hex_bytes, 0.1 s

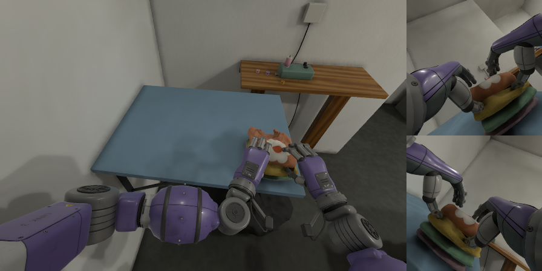R 259 458 311, -17 59 79, -13 -81 57, 52, tips 15 13 124, 21 80 126, 4 81 126, -13 81 122. L 176 449 324, 36 58 72, -27 81 -52, 52, tips 15 -13 124, 21 -80 125, 4 -80 125, -13 -81 121. Base. Head 8 48. Camera 545, 0 74 67, 100 0 0

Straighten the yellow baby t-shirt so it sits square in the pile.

7F781181480080080075E8008008008008008008008008008008008007F97ED81880080080074F800800800800800800800800800800800800800800800800800
